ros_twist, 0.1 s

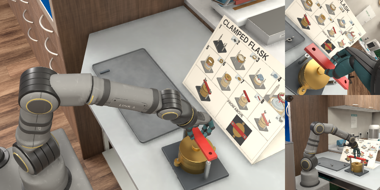R 497 -141 142, 2 -2 -100, 100 -7 2, 22, tips 13 22 104, 17 57 105, 4 57 105. Base. Camera 27 -698 1038, 32 62 -72, 89 -46 0

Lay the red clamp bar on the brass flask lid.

twist: {linear: {x: 0.003, y: -0.001, z: -0.018}, angular: {x: 0.00, y: 0.00, z: -0.05}}
gripper: {position: 0.008}
thumb: {thumb_x: 0.000, thumb_y: 0.000, thumb_z: 0.000}
index: {index_x: 0.000, index_y: 0.000, index_z: 0.000}
middle: {middle_x: 0.000, middle_y: 0.000, middle_z: 0.000}
cmd_vel: {linear: {x: 0.000, y: 0.000}, angular: {z: 0.00}}
